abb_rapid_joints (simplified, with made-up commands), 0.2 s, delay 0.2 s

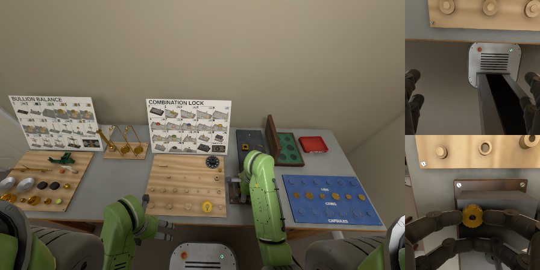R joints -6 -36 50 95 125 142 130, 355 -170 71, 0 0 -100, 100 1 0, 20, tips 19 -17 131, 18 18 130, -18 6 130, -18 -6 130. L joints -6 -63 38 136 124 142 -140, 188 187 121, 0 0 -100, 0 -100 0, 126, tips 18 74 147, 18 -74 147, -18 -74 147, -18 74 147. Torso joints 788. Base. Camera 104 2 797, 61 1 -79, 2 -100 0
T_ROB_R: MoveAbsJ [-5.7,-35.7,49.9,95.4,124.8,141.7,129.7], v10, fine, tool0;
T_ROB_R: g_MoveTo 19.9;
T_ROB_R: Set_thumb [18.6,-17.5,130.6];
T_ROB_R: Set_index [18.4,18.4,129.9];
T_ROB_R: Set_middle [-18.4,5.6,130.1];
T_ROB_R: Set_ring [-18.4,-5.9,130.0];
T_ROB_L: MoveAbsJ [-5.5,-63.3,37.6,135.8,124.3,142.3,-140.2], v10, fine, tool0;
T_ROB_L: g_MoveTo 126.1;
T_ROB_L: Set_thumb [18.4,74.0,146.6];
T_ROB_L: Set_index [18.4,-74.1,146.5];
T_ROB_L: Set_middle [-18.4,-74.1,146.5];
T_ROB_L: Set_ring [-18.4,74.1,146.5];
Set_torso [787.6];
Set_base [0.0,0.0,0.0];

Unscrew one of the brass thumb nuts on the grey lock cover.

T_ROB_R: MoveAbsJ [-6.1,-36.3,53.7,91.2,126.3,139.5,106.9], v100, fine, tool0;
T_ROB_R: g_MoveTo 4.3;
T_ROB_R: Set_thumb [18.6,-7.5,125.6];
T_ROB_R: Set_index [18.4,6.0,123.5];
T_ROB_R: Set_middle [-18.4,-7.4,122.1];
T_ROB_R: Set_ring [-18.4,7.1,122.1];
T_ROB_L: MoveAbsJ [-5.4,-63.4,37.8,135.6,124.2,142.4,-140.4], v10, fine, tool0;
Set_base [-0.1,-0.1,0.0];
